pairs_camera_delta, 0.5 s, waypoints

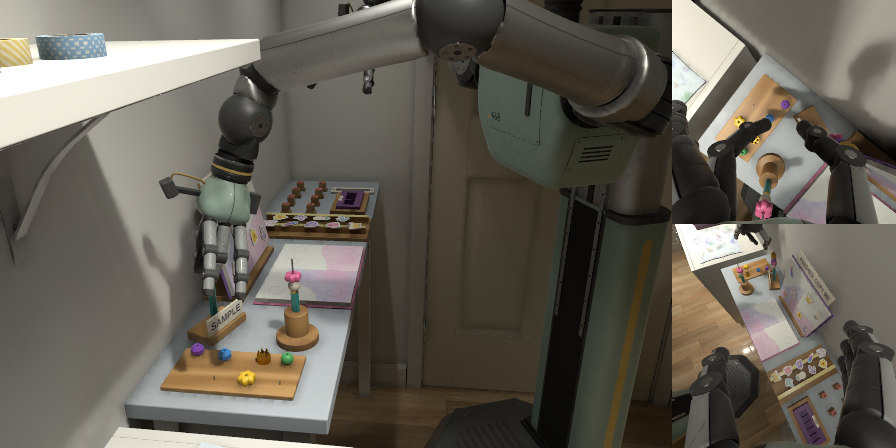R 3 -304 1163, -40 89 -22, -85 -27 45, 126, tips 0 -75 145, 23 74 147, 0 74 147, -23 74 147. L -199 69 826, -30 93 19, -44 -32 84, 28, tips 0 24 145, 23 -102 129, 0 -22 147, -23 -102 129. Camera 519, -2 -93 -37

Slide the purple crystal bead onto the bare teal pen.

R: position x=+0 y=+0 z=+0 rotation rx=+0.0 ry=-0.1 rz=+0.0 | L: position x=-21 y=+93 z=+29 rotation rx=+2.7 ry=+1.0 rz=-5.7 thumb thumb_x=+0 thumb_y=+0 thumb_z=+0 index index_x=+0 index_y=+0 index_z=+0 middle middle_x=+0 middle_y=+0 middle_z=+0 ring ring_x=+0 ring_y=+0 ring_z=+0
